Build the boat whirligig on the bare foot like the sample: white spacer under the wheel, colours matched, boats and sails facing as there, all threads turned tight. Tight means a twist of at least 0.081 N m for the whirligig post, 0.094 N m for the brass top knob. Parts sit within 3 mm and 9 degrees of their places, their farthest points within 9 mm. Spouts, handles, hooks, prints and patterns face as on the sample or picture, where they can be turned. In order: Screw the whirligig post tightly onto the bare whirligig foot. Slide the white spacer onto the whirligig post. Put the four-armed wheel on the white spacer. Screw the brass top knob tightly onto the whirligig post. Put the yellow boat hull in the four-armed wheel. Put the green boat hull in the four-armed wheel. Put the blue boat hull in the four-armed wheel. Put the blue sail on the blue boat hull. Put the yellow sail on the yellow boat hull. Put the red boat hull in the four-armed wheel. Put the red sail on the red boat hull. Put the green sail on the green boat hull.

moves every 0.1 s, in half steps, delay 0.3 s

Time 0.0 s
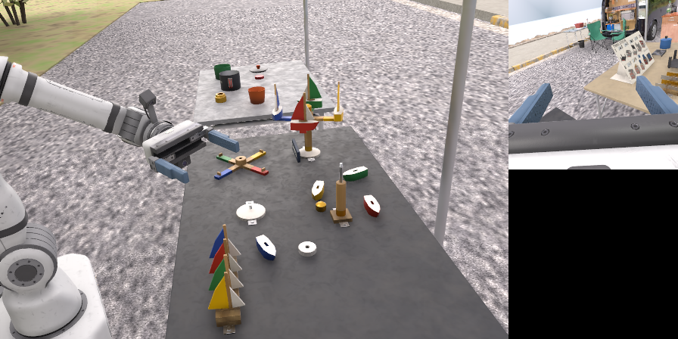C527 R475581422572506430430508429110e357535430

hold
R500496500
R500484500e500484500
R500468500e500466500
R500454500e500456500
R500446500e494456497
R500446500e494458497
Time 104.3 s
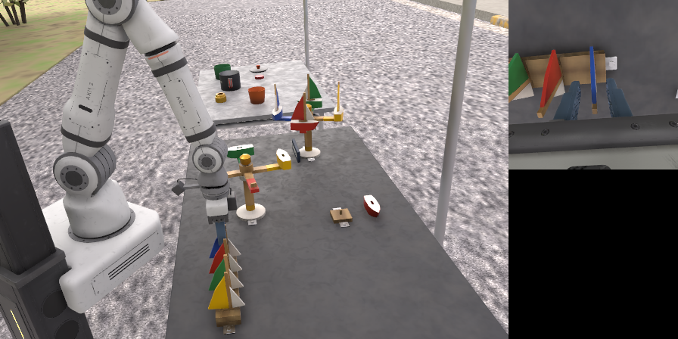C527 R468662474501600500492500600033e432516478

R500524500500500500467
R500514500
R500508500
hold
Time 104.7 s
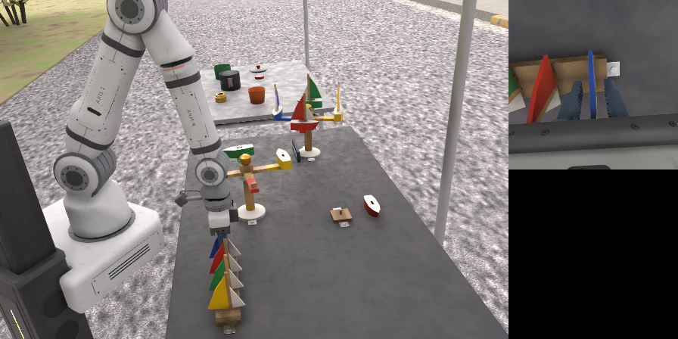C527 R468670474501600500493500600023e442521477

hold
hold
R500498500
R500484500
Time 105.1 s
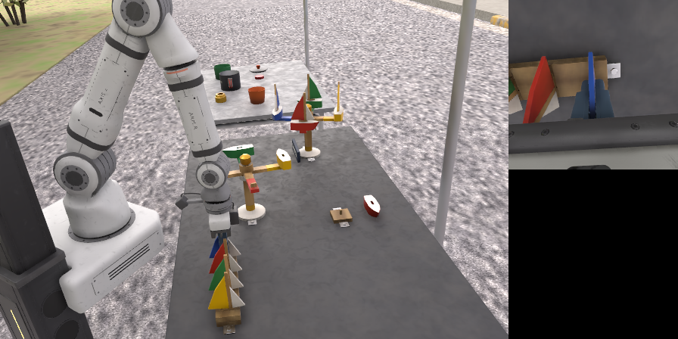C527 R468671474501600500493500600005e444522477

R500466502
R507448513500506500500
R519436528500514500500
R531428551500534500500
R535426570502552500500
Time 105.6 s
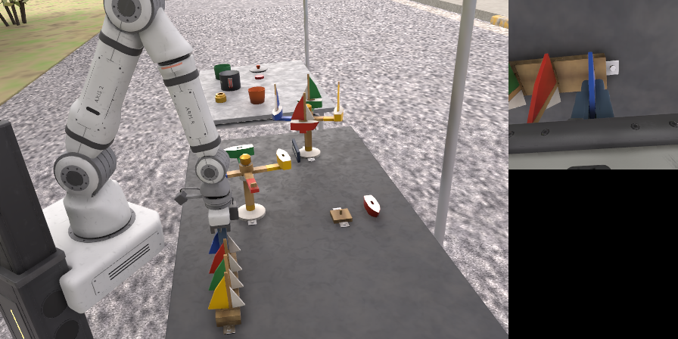C527 R468666474501600500493500600005e440520477

R532426582502562498500
R525428587502566498500
R513432592504568498500
R501434593504570498500
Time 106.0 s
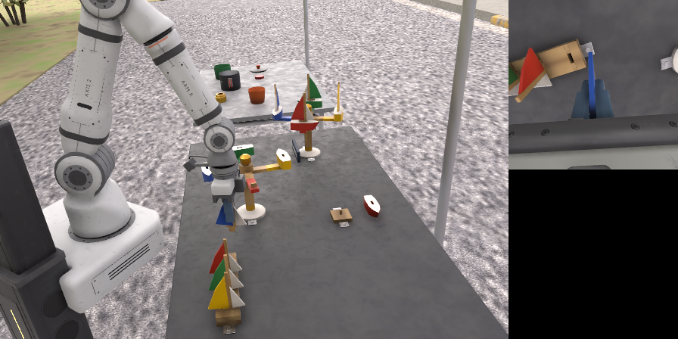C527 R474651486501600500521500598005e427514483

R487436593504570498500
R473438592504568498500
R457446588502568500500
R443452583502568500500
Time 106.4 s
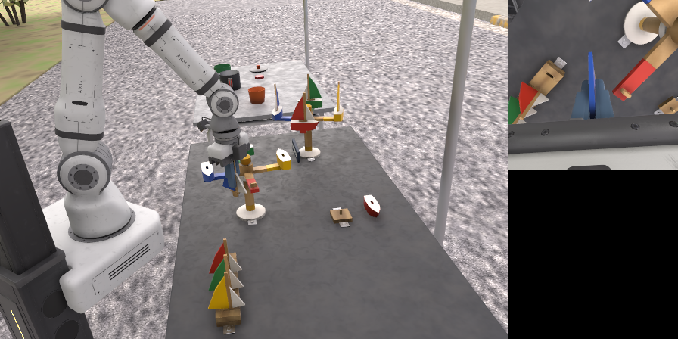C527 R476637504503600501564498576005e415510488

R432464574502560498500
R425478563502550498500
R439500544502532500500
R461514524502516502500
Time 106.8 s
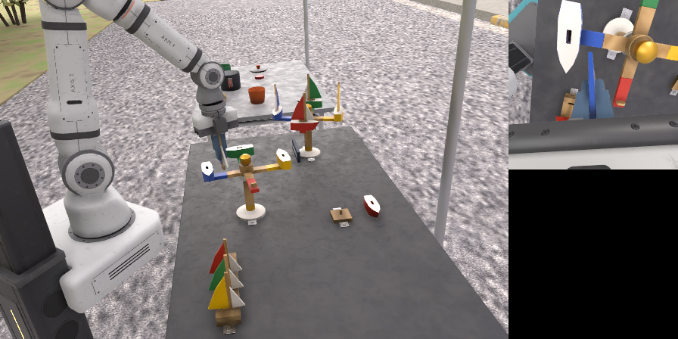C527 R467626523505600500592496538005e403508489

R481516510
hold
hold
hold
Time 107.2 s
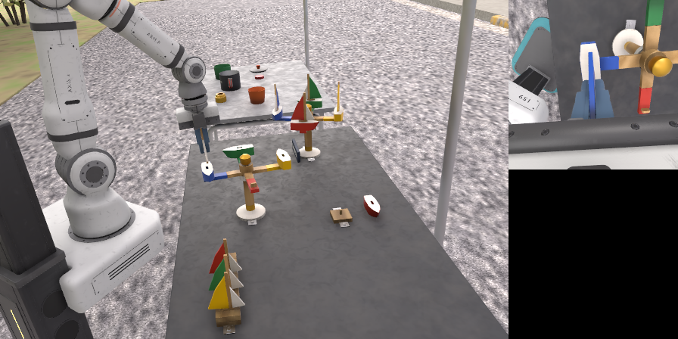C527 R456626531505600500598495519005e396507487

R502510500
R500518500
R500520500500500498500
R500516500
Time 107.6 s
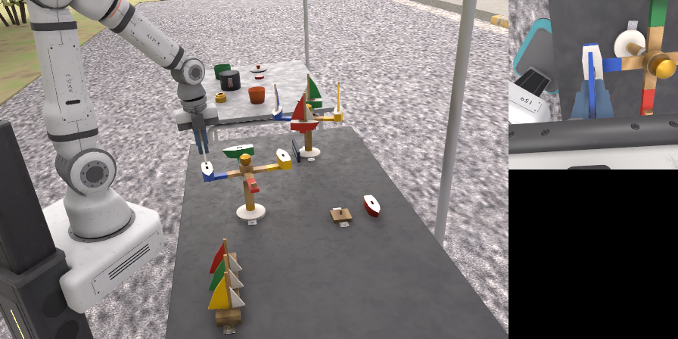C527 R455626531505600501598495519005e397507487

R498514498
R500512498
R500512498
R500512498
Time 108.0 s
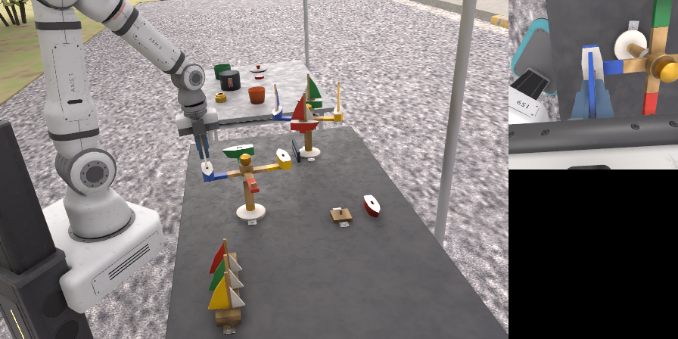C527 R455630531506600501598494519005e399507489

R500510500
hold
hold
R500518500500500498500
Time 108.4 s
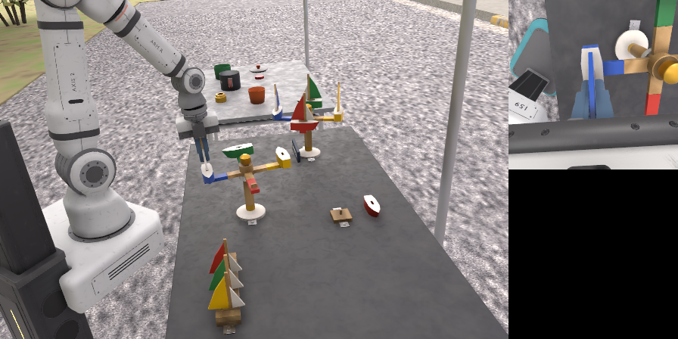C527 R455632530506600501598494519005e400508490

R500528500
R500528500500500498500
R500524500
R500524502
